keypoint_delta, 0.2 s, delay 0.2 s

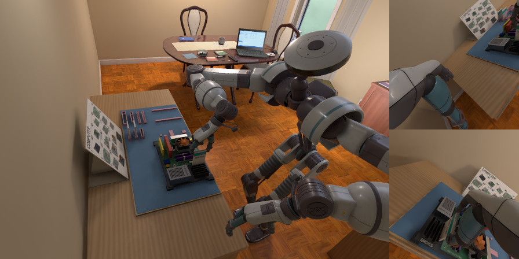R 98 784 799, -1 100 0, -93 -1 -36, 40, tips 20 18 153, 21 101 154, 9 56 79. L 254 713 365, 1 100 -1, 100 -1 -1, 119, tips 22 14 152, 30 -130 154, 6 -130 154. Base. Camera 949, 5 63 78, 100 -9 0

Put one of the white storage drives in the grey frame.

R498502500489499490517500503t503536492i505463492m500500500 L500500500500500500500500499 B500500500
